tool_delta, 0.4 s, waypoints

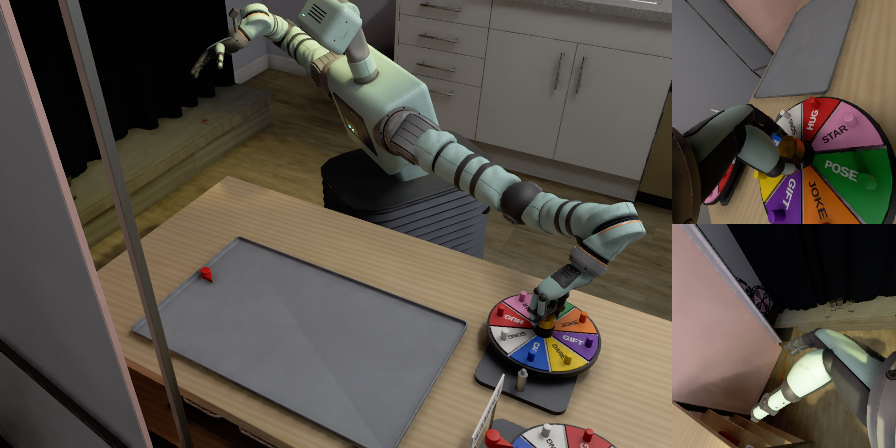R -369 671 1642, -27 42 -87, -84 34 42, 81, tips 13 -10 103, 18 89 104, 3 90 105. L 359 803 805, 0 100 0, 90 1 44, 20, tips 13 -17 105, 12 -62 106, 5 -37 56. Base. Camera 881, -1 59 81, 100 2 0

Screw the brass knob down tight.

R500499500 L499500500500500497506t500504500i500496500m500500503 B500500500
